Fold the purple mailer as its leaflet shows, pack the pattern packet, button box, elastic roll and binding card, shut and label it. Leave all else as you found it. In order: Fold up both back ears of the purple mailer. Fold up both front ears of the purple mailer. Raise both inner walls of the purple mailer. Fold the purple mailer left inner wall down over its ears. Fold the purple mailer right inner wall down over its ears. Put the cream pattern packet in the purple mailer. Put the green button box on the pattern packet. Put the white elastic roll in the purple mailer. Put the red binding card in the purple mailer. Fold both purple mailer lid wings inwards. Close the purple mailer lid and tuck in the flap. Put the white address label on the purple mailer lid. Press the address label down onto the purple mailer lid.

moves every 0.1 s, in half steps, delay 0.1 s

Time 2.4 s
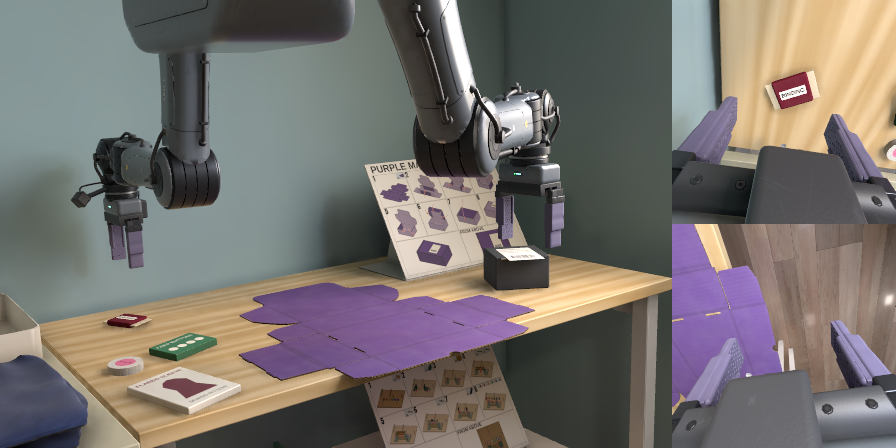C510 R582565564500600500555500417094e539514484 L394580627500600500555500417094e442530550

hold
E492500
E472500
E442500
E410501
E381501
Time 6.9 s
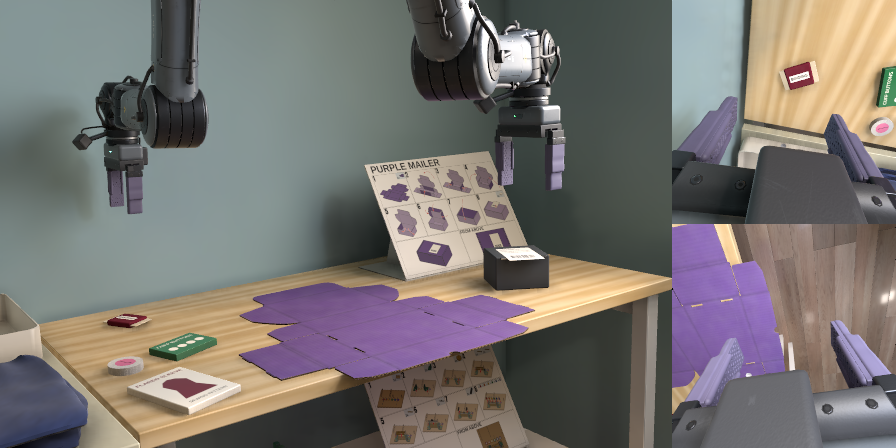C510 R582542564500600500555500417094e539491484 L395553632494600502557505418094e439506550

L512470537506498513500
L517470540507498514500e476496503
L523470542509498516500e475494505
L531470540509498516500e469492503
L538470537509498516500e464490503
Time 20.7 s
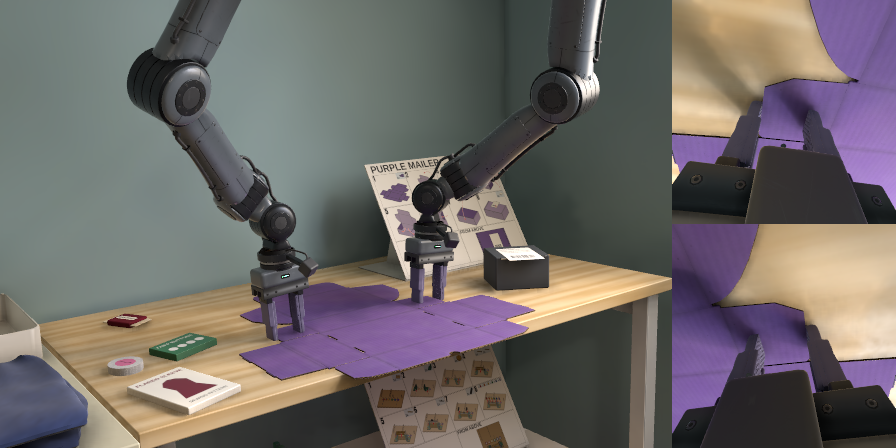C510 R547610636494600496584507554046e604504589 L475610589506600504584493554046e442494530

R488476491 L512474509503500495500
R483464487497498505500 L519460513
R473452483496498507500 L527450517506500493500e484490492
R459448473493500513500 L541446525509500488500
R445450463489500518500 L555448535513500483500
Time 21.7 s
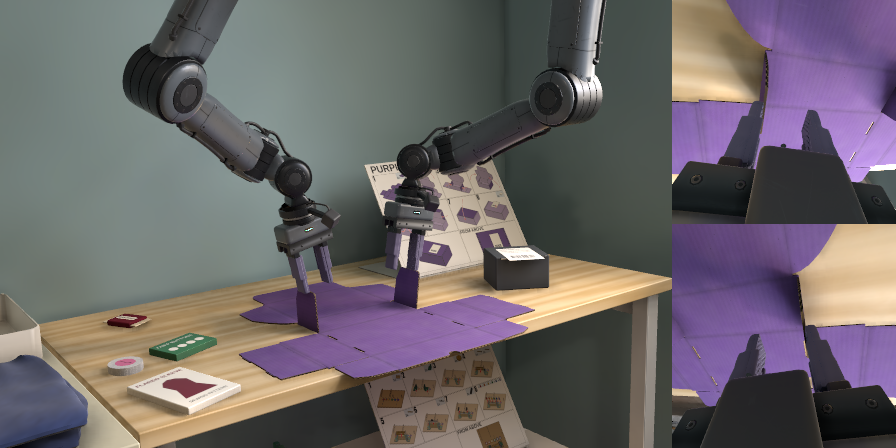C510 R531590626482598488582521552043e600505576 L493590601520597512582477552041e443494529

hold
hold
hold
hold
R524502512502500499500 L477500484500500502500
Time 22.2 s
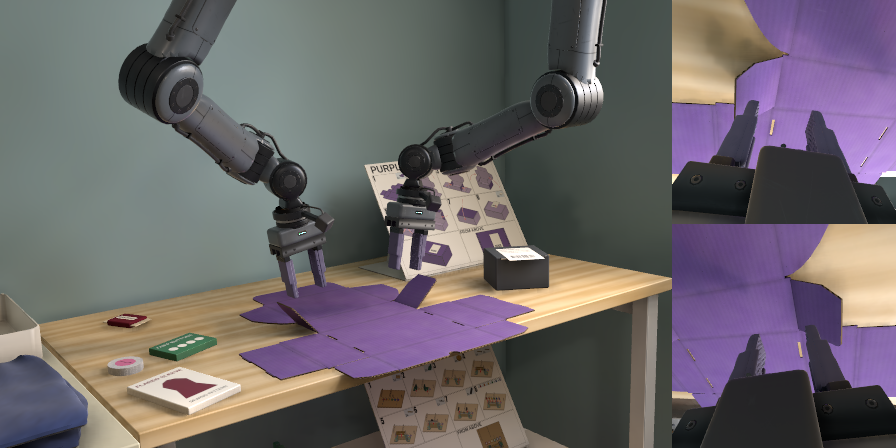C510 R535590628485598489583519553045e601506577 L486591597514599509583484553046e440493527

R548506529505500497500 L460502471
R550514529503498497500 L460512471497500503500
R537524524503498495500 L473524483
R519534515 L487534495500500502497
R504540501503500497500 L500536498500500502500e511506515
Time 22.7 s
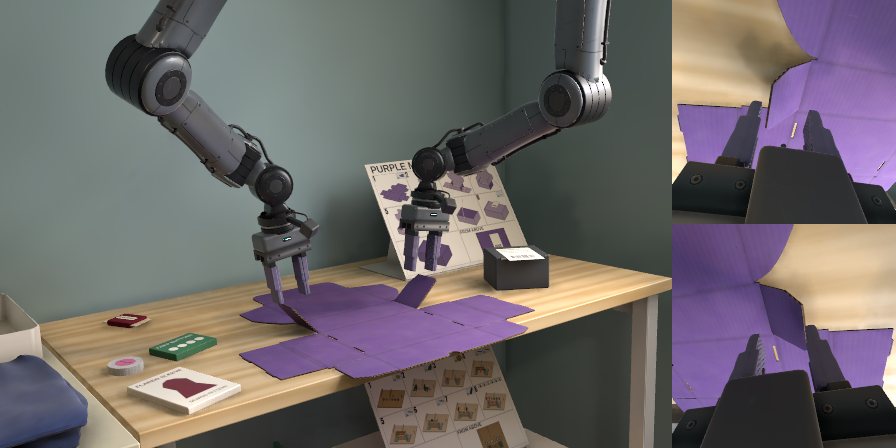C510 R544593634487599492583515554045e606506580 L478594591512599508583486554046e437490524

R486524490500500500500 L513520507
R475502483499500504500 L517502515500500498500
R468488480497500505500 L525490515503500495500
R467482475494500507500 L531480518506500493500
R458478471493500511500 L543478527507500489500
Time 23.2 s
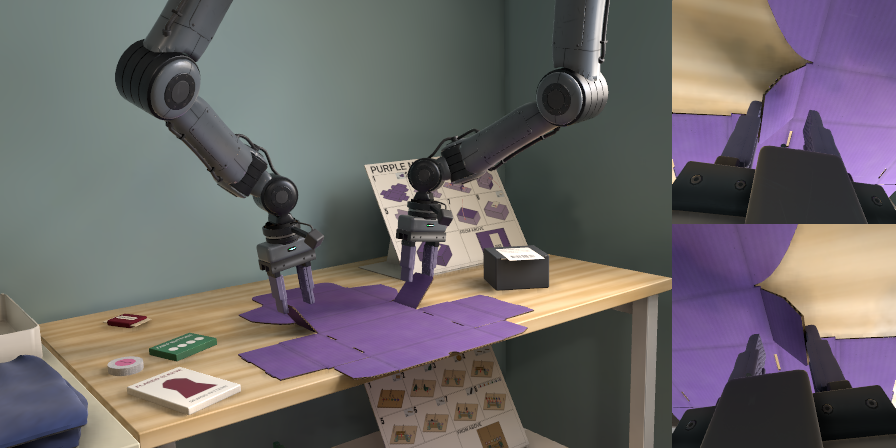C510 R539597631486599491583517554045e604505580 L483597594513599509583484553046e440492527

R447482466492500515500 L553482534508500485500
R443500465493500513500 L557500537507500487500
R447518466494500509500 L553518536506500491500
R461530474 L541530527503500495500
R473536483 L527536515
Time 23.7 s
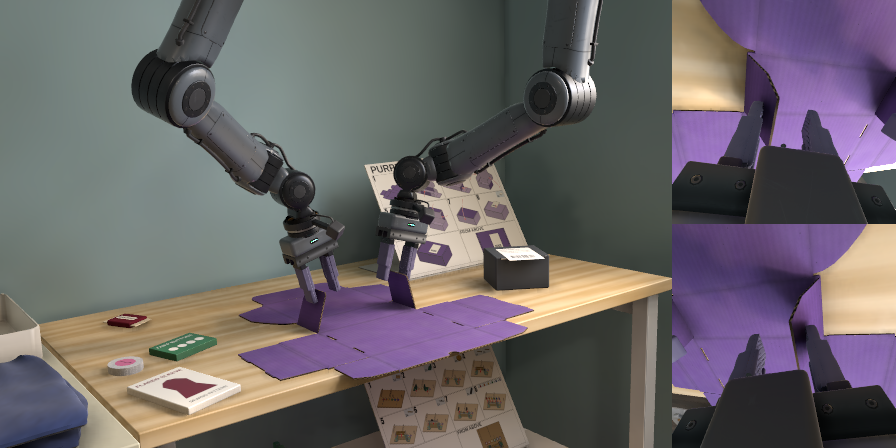C510 R527596623477596485581528552045e598505577 L495596602522596515581473552043e445496530

R485546492 L513546507
R497544497 L504544501
R502490500 L500490498500500502500
R507430498502500499500 L498432493499500504500e472484481
R524414487503500495500 L499414473497500505500e465478468
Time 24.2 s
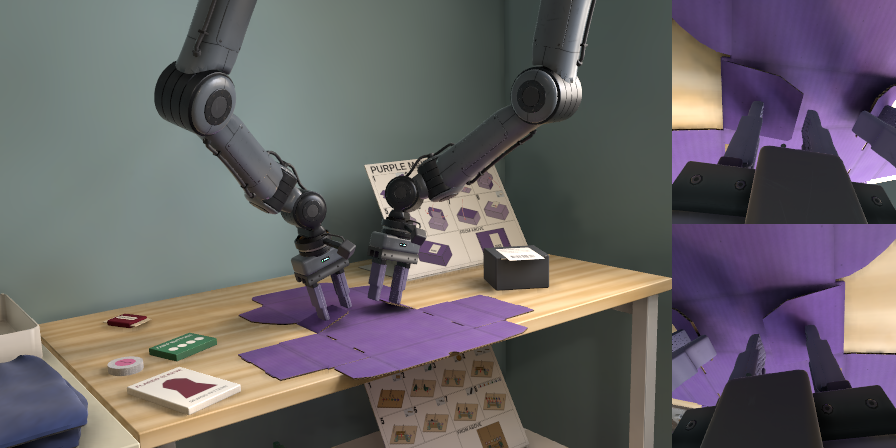C510 R523602620476596485581528552045e595505580 L499602604523596515581473552043e450498534

R547430477504500491500 L501428449494500507500
R573466465504500491500 L505466423494500507500
R587500458504500493500 L504500404494500507500
R594516454504500493500 L504516394496500507500
R592520453503500495500 L504518396497500505500
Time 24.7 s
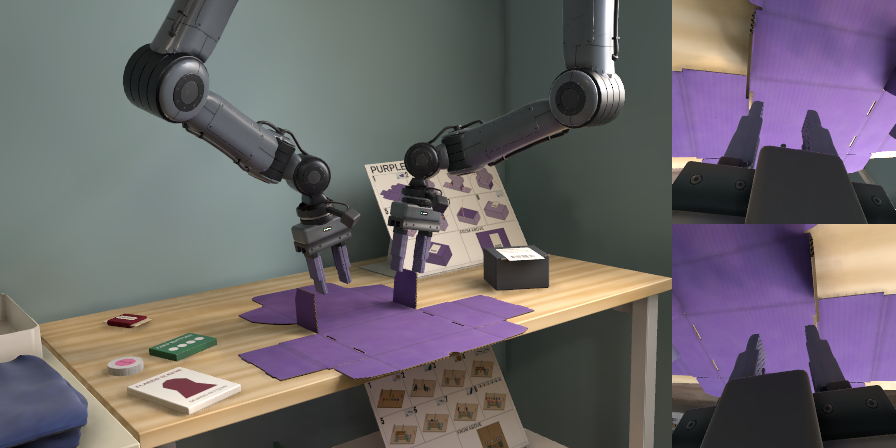C510 R540589612483598489582520553045e613505563 L499589586516598510583481553043e442491518

R590526453503500495500 L505524398497500505500e481476460
R588532452503500495500 L509530401497500505500e487482470
R584536453503500495500 L510536403497500505500
R580542452503500495500e572474493 L509542405497500505500
R580544452503500495500 L511544406497500505500
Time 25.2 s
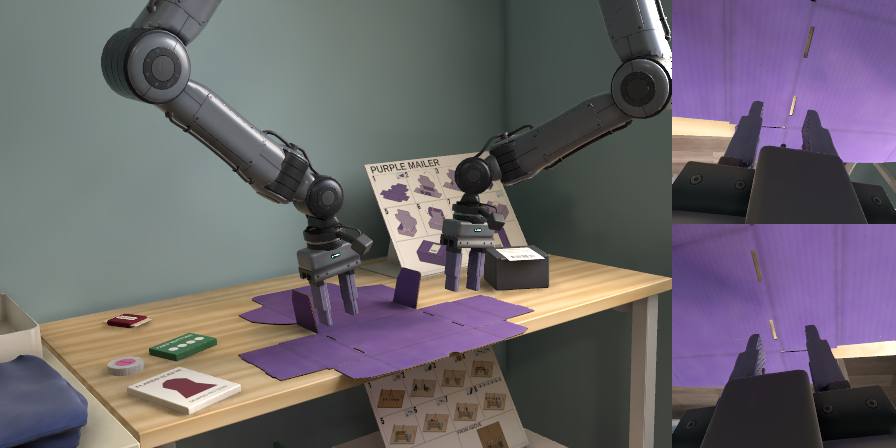C510 R562596600488599492583515554045e631501556 L501596561512599507583486554043e439487511

R578546454503500495500 L512544412497500505500
R555548462 L510548436
R528548478502500499500 L507548465500500502500
R510530494502500499500 L503530488
hold
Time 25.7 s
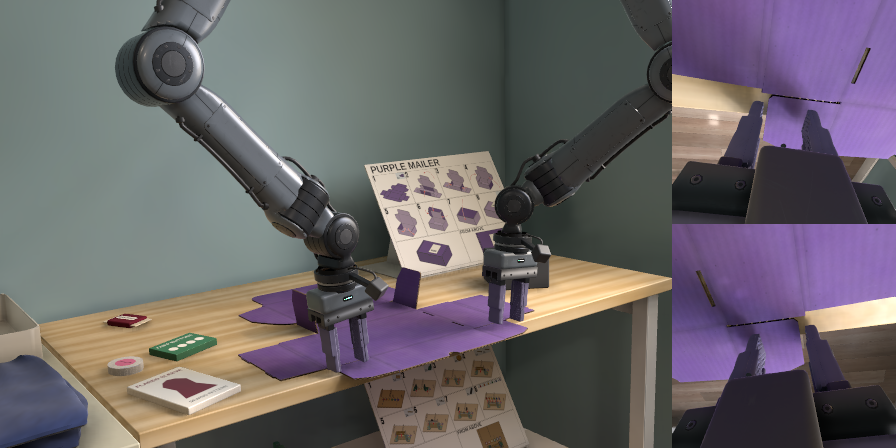C510 R579609590491599495584510554045e641497556 L503609541508600505584490554043e445489506

L502506499500500500500
hold
hold
R490504491 L513502505
R479502484 L522500512
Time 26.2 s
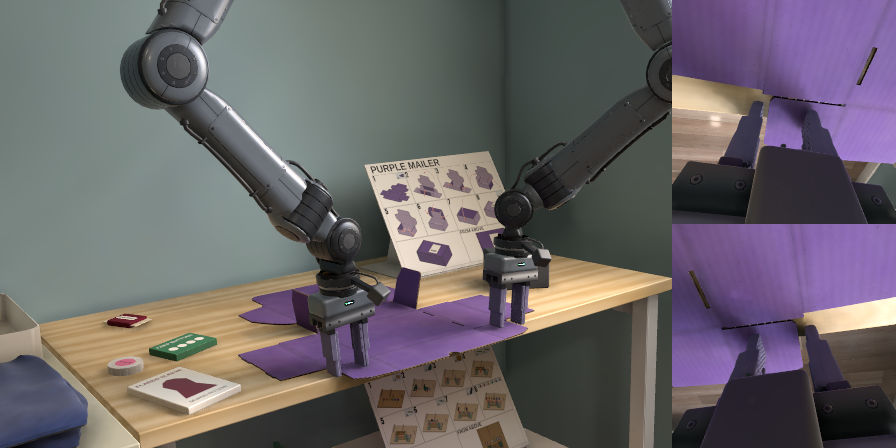C510 R579610590492600496584509554044e641496556 L503610541507600505584492554043e446489506

R479502484 L522500512
hold
R488498491 L509498506
R488494491 L509494506e495500505
R487486493 L511484507e491496504
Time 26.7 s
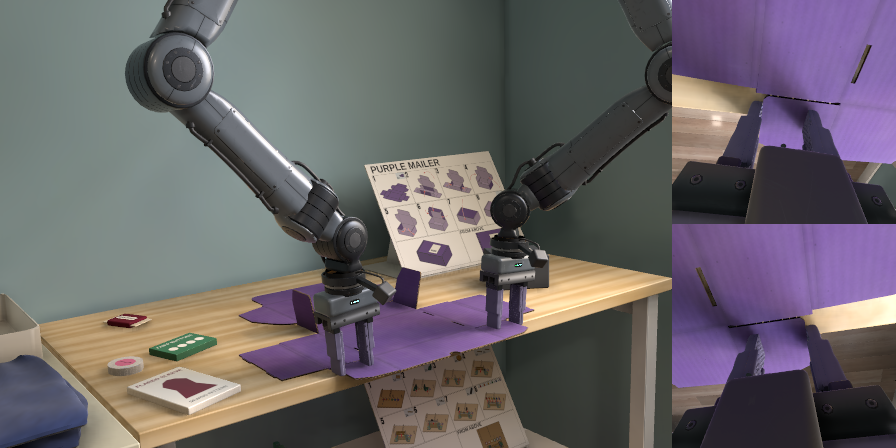C510 R577610589493600497584507554046e640497556 L505610542506600504584493554045e448490507

R485476492 L512474509
R481460487 L520460511
R470448480 L529446518
R456442470 L545440528
R452448469 L548446531
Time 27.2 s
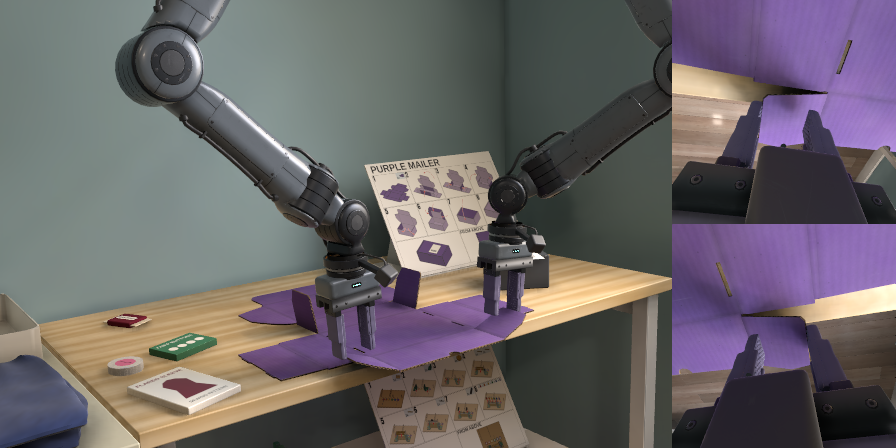C510 R576601587494600497584507554047e643495553 L507601543505600504584493554046e444488506

R489482493 L511480507
R535522523 L463520476e473482493
R541546527 L457546473e484490498
R517548515 L482550489e507506504
R494528499498500501500 L509530504501500496500
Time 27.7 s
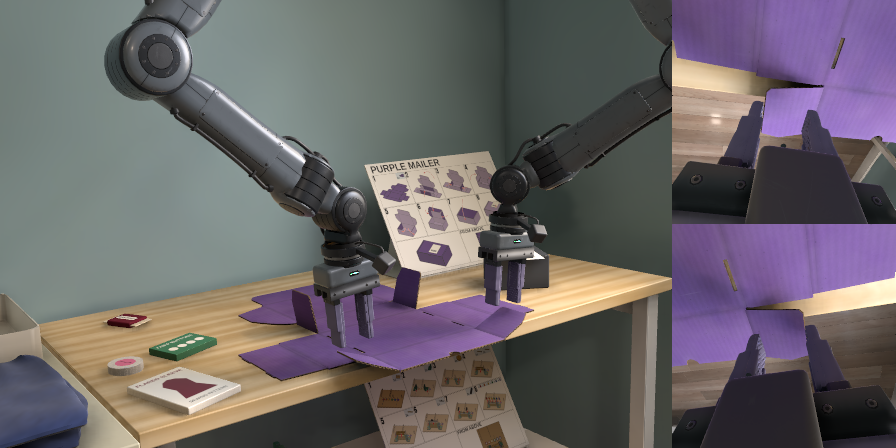C510 R577600588492600495584509554045e644494552 L505600542507600505584491554043e442486505

R475500483497500503500 L523500516503500497500
R459472473496500509500 L539472526506500491500
R442454461490500516500 L557452537510500484500
R428458451487500519500 L571454547511500480500
R438470462489500518500 L562468540510500484500
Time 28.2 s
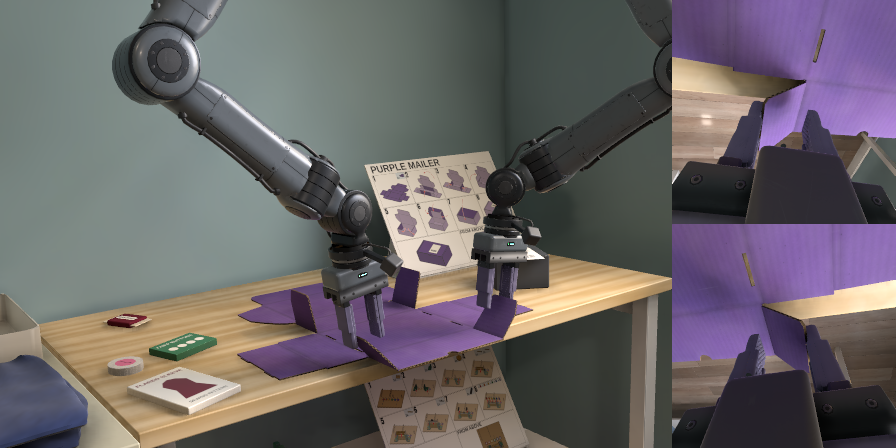C510 R570598584487599491583516553045e641495549 L513598547513599509583484554043e444488506

R441490462492500515500 L560490540510500486500e521518516
R447514466494500509500 L555514535507500489500
R459528473 L541528527
R473536483500500502500 L527536517
R488546491 L512546509
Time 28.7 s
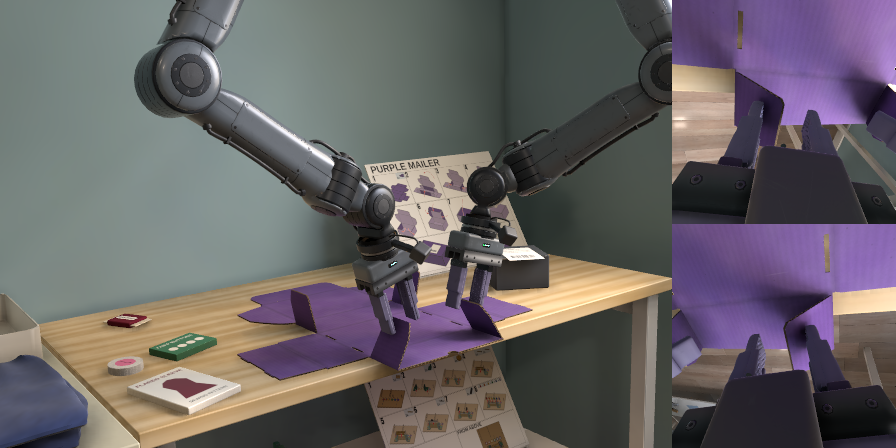C510 R555598574477596485581528552045e634497546 L527597556523596515581472552043e451493509

R496544499 L501544502
R500492502 L498492500500500502500
R503432505503500497500e530486487 L494434499497500503500
R505412520504500493500e530486489 L479412503497500505500
R510424544504500491500 L454424511496500507500
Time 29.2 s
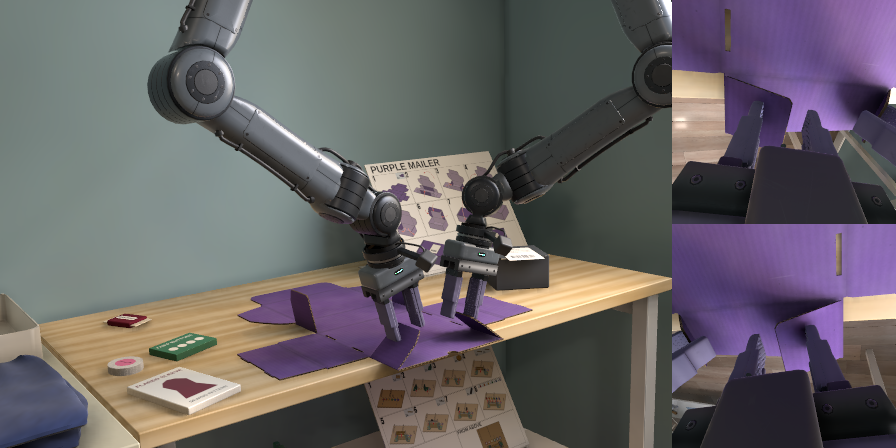C510 R554598574477596486581527552045e634498546 L528598557522596514581474552043e453494509

R521456571506500491500 L425456510494500509500e448470495
R534490587506500493500 L406490505494500509500e447468499
R542508593504500493500 L399508499496500507500e451466498
R545516590504500493500 L399516493496500507500e455466497
R549528583504500493500 L404528488494500507500e463472501
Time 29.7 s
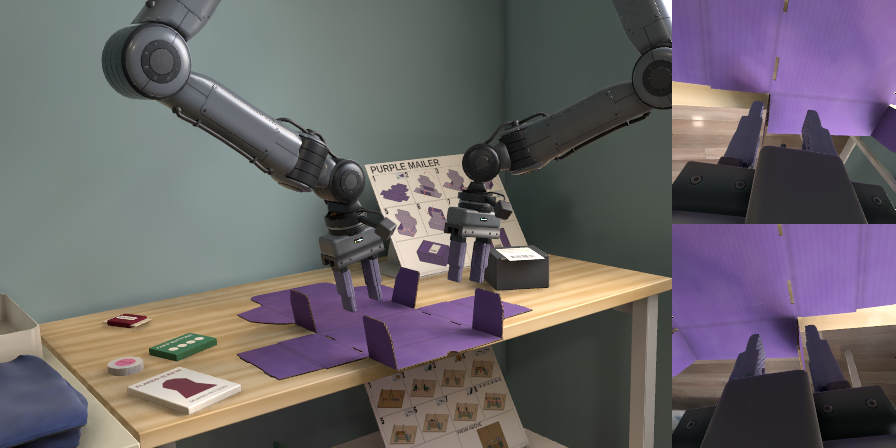C510 R561588593484598491583518553045e633499549 L508588559515598510583482553043e439485508

R555538578503500495500 L409538483497500505500
R556544574503500495500 L412544480497500503500
R557546570 L413546478497500503500
R556546572503500497500 L410546479497500505500
R553546567503500495500 L418546481497500505500
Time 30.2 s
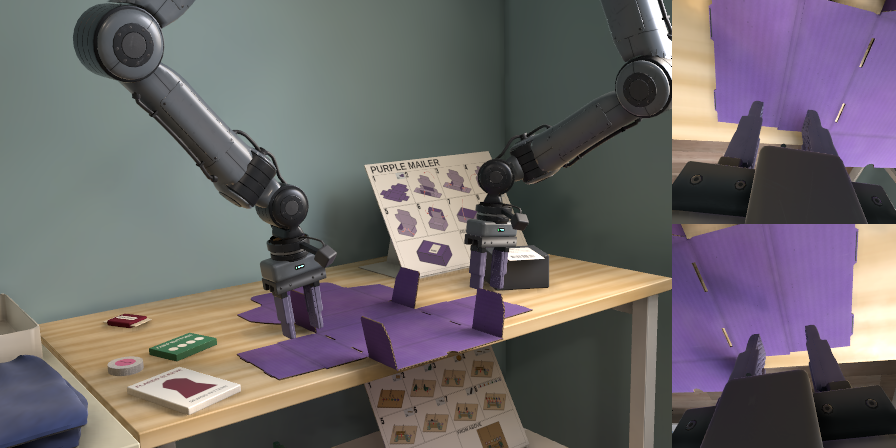C510 R575599614489599493583513554045e632501561 L483599554510599507583488554043e431479508

R536548546 L442548485
R516546525 L469548492500500502500
R508530510 L489530495
R503508505502500499500 L498510500
R501508502
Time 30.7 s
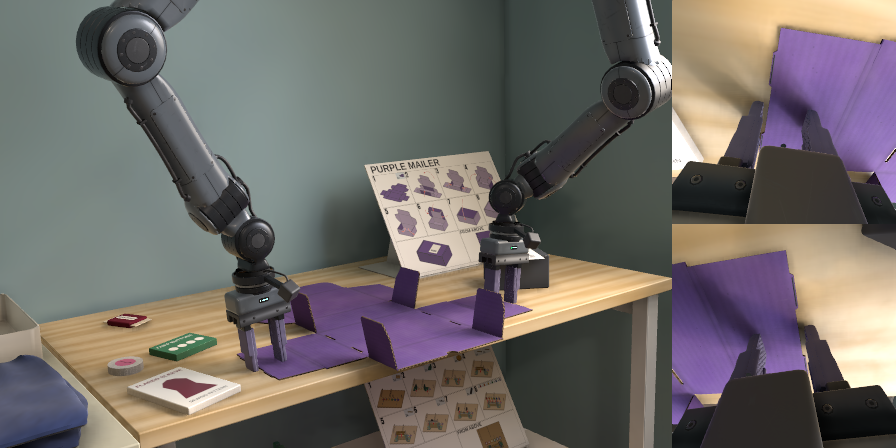C510 R583610625491599494584510554043e630502572 L470610551508600505584491554043e432481509

hold
R500506502 L500504502
R488504497 L508502508
R479504493 L516500517
R477502492 L516500517
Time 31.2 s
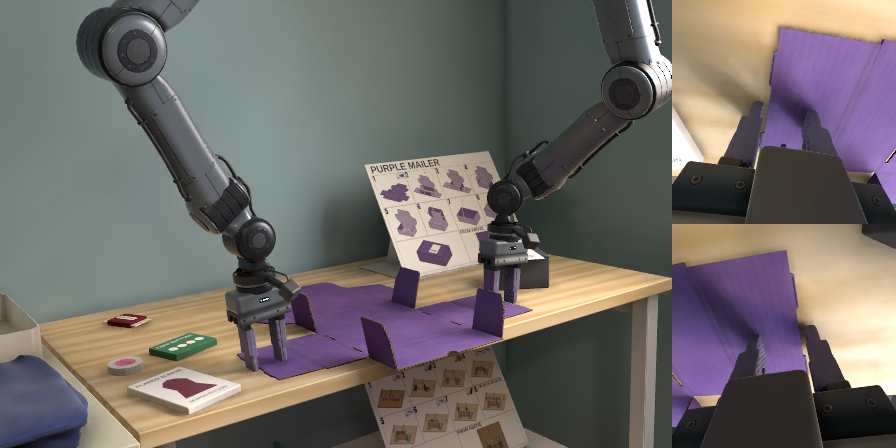C510 R583610624493600495584508554045e630502572 L470610551507600504584492554044e432481510

hold
R485500494 L507498506
R485496492 L507494506
R485486492 L509484506
R488474491 L514472510e485486502
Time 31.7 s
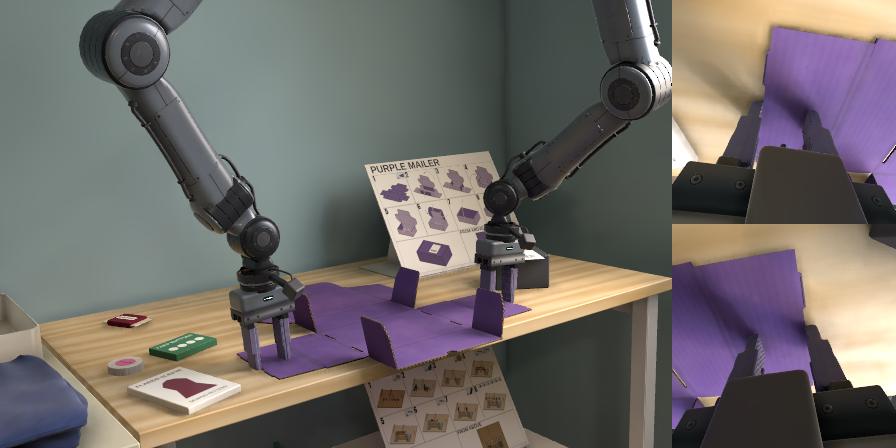C510 R581609624493600496584508554046e630502571 L470609552506600504584493554045e432481510

R481458487 L521456514
R470444480 L530444520
R454440468 L546438530
R451448465 L551444534
R490484491 L511482507
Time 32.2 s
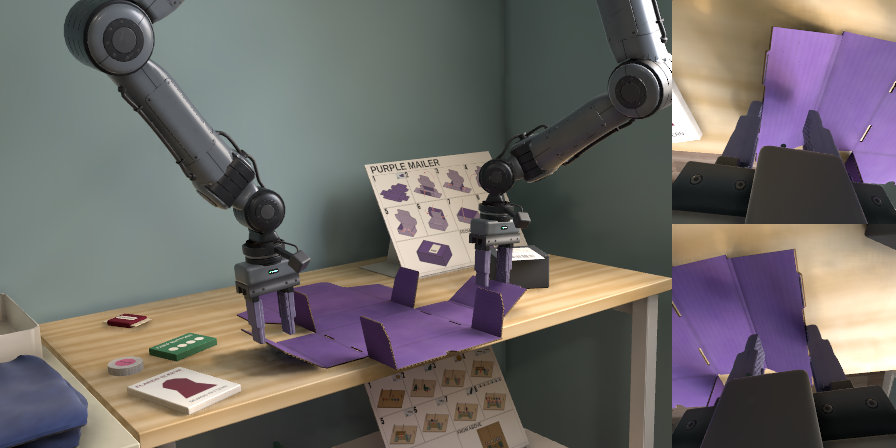C510 R578597622494600497584507554047e631501565 L474597555505600503584494554046e428477509

R540528522 L461528474
R546562528 L454560470
R523570514 L479570486
R498542500 L503542503
R482502489 L518502511
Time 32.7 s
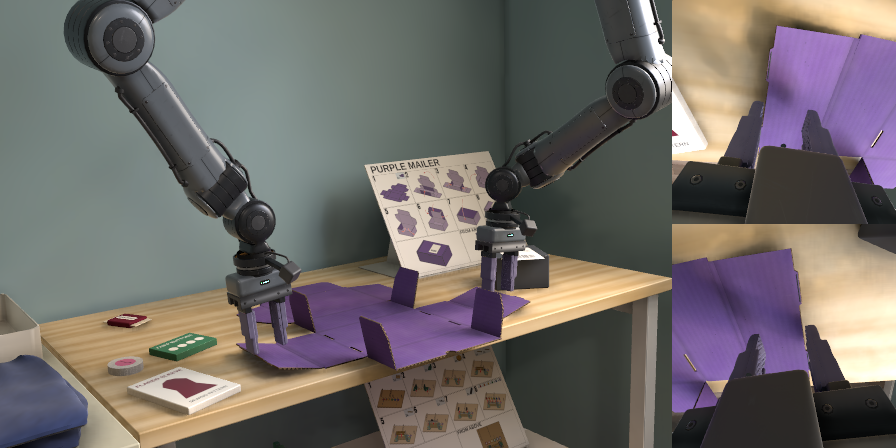C510 R582605624492600495584509554045e631502569 L470605552508600505584491554043e430478509

R470470480 L527470517
R458454471 L543452527e491494504
R444456461496498507500 L559452538504500493500
R431468454493498513500 L569464544507500487497
R442480461493500511500 L562480540507500487500
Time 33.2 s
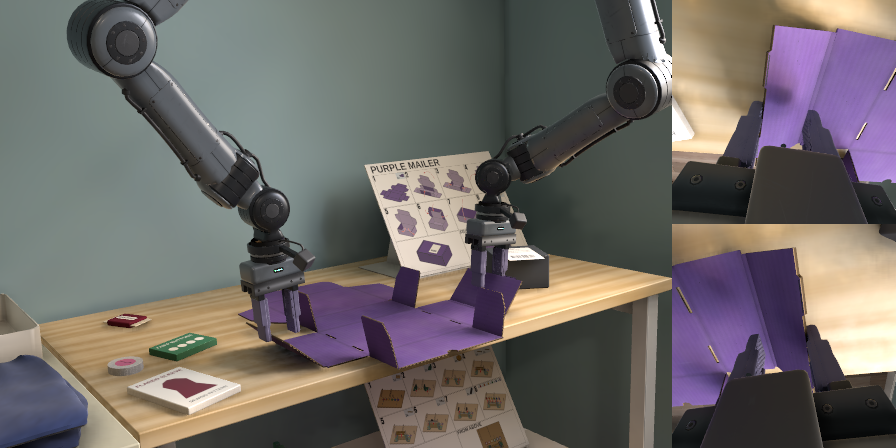C510 R574598620492600495584510554045e629502564 L477598557507600505584491554044e429478510

R442492461493500511500 L560490540509500488500
R447506464494500509500 L555504537506500491500
R453516467494500507500 L546518528504500493500
R463526474 L539526524
R470530480 L531532518
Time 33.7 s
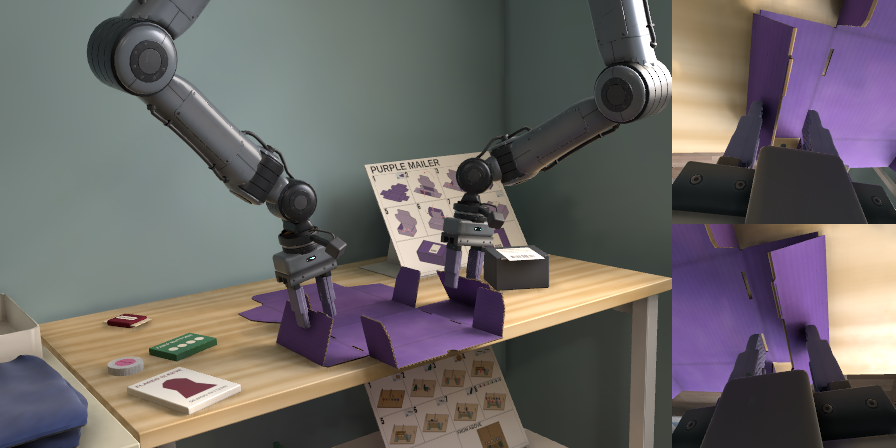C510 R560597610484598490582519553045e623504560 L492597567516598510582481554044e436485512

R479526486 L520528511
R489514493 L509516504
R500478500499500504500 L497478497502500499500
R514444510497500505500 L484444490503500497500e457464483
R537444524496500507500 L459442473504500493500e439444478
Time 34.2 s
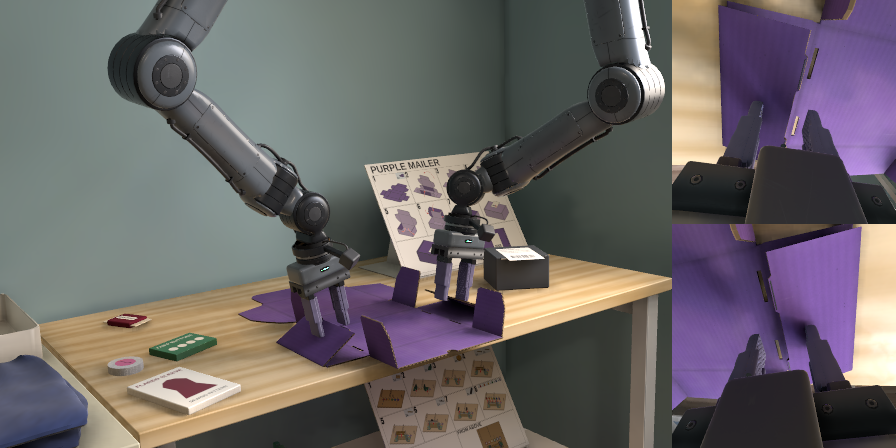C510 R556598608482598489582521553045e621504559 L496598569517598512582479553044e436486512

R560464540494500509500 L439464462507500489500
R577502546494500509500 L429502453507500489500
R575532548494500509500 L427532455504500491500
R550528531 L454528470
R515508512 L484508490
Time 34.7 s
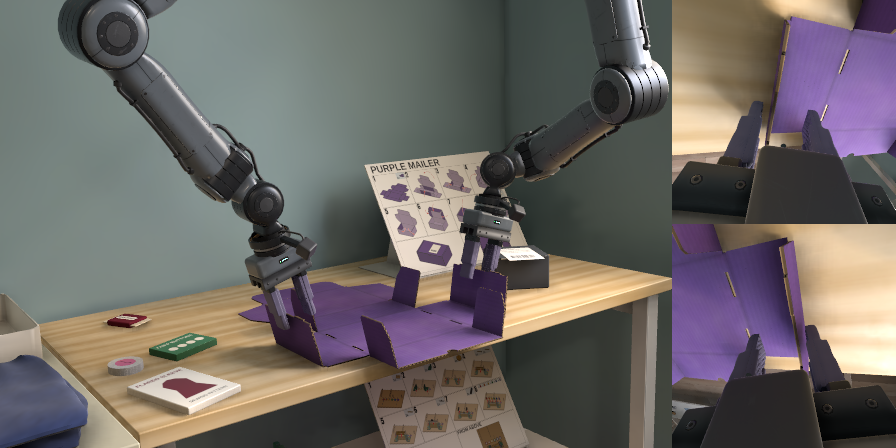C510 R571595617475596484580529552045e622504563 L481595559524596516580471552044e427475508

L497500497
hold
hold
R500500500500500500460 L500500500502500500460
R500500498500500500460 L500500500502500500460
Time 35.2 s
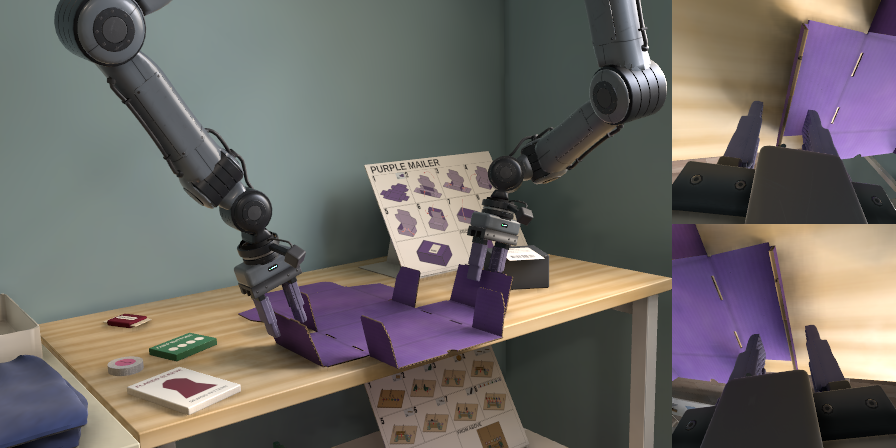C510 R573596619475595484580530552045e623504564 L479596558525596516580470552044e426474507

R500502498500500500460 L500500500500500500460
hold
R500500502
R500498500500500500465 L500500500500500500463
R500500500
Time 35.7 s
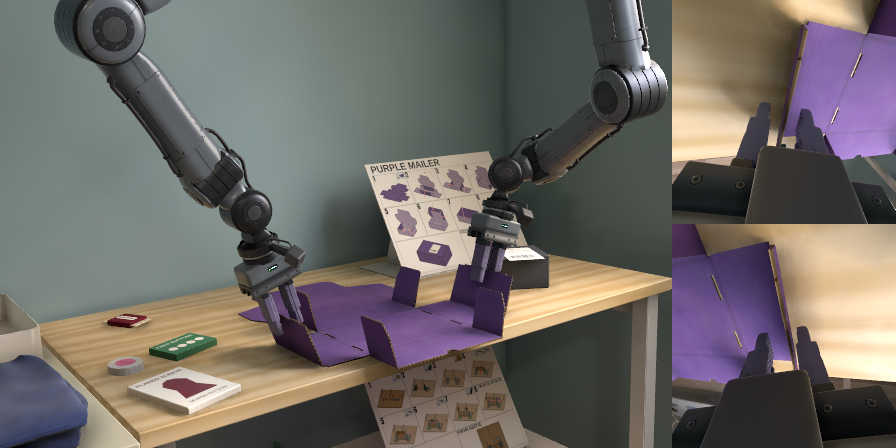C510 R573597619475595484580530552021e623504564 L479596558525595516580470552023e426474507

hold
hold
hold
hold
hold
R493474494503500497500 L507476504497500503500
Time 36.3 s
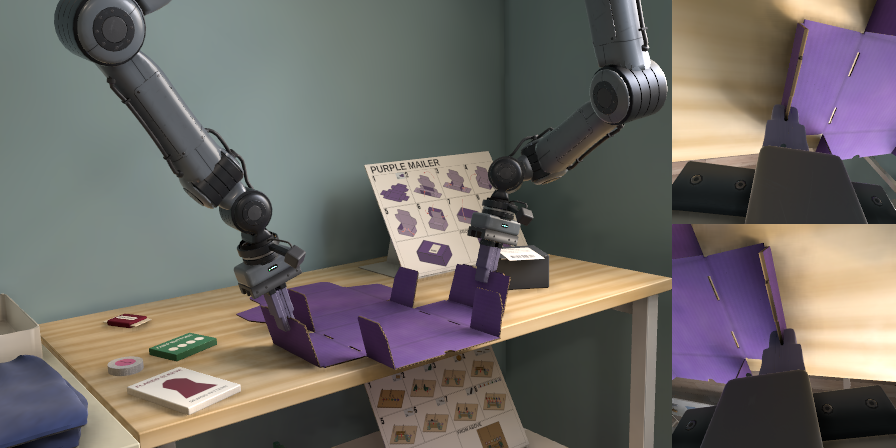C510 R573597619475595484580530552002e623504564 L479596558525595517580470552002e426474507

R486450490506500491500 L516450508494500509500
R475444483507500489500 L523442514493500511500
R468450480507500489500 L531446522493500511500
R461456474507500489500 L540452529493500511500
R457460473507500489500 L546458530493500511500
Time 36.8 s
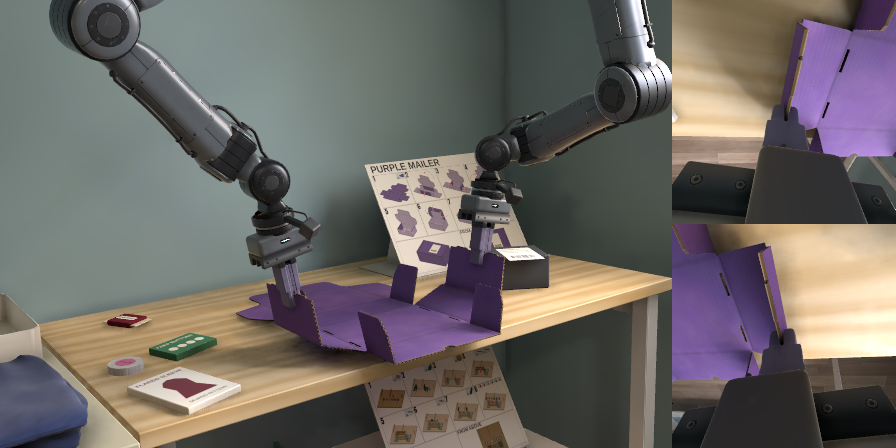C510 R570585616485598491583518553002e623503557 L482585560514599510583483554002e425473508

R454466472507500489500 L548464531491500510500
R450474469507500489500 L551472534492500508500
R446480468507500489500 L555480537494500509500
R445486465506500491500 L557488537494500509500
R445496465506500491500 L558496539494500509500
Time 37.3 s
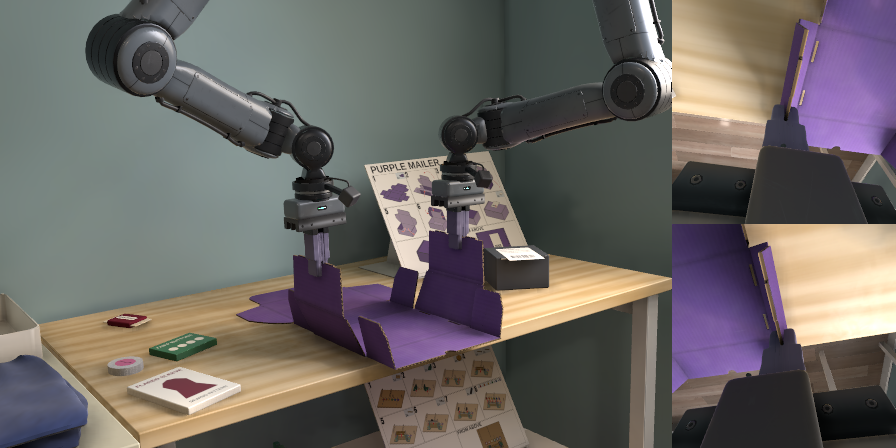C510 R557575608500600501584499554002e626503560 L495575568499600500584501554002e443489511

R448502468506500491500 L555502537494500509500
R468506480503500495500 L535506523495500505500
L511508507498500501500
R496506499500500502500
hold
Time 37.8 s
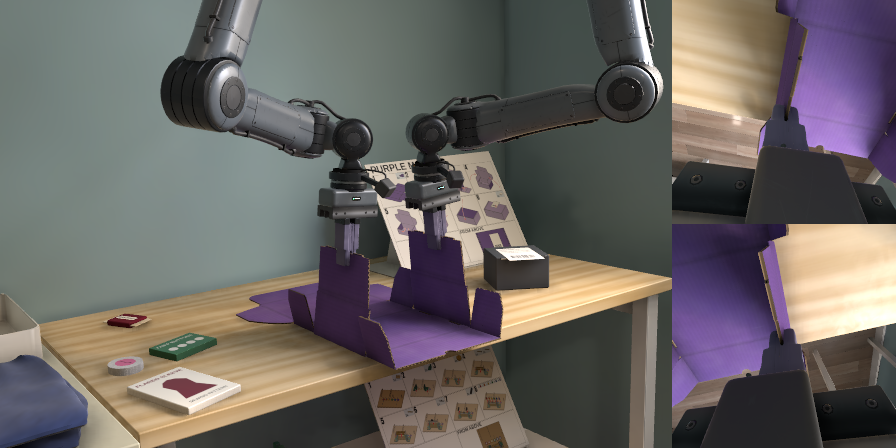C510 R548574602507600504584492554002e624504567 L504574574493600496584508554002e458497513

hold
R531504522493500511524 L465508477504500491524
R563504545489500520500 L433510456511500482500e365422472
R572506549486500523500e473496419 L417512446514500479500e353396469
R569500546486502521500e432504435 L428508451514502477500e376394477
